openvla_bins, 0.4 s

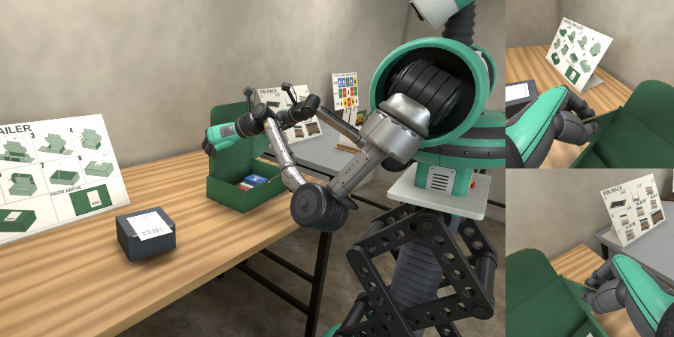R 44 -144 1281, -76 58 29, 9 -35 93, 0, tips 15 38 123, 21 50 125, 3 50 125, -12 50 121, -28 88 110. L -127 -72 1066, -32 39 86, 92 -9 38, 0, tips 16 -38 123, 21 -50 125, 5 -50 124, -12 -51 121, -27 -49 109. Base. Camera 1308, 6 -93 -36

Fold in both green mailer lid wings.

123 136 112 132 139 139 0 128 128 128 128 127 127 128 126 127 128 128 128 128 128 128 144 127 138 134 114 128 0 128 128 129 128 130 126 128 128 128 128 127 128 128 128 128 128 128 128
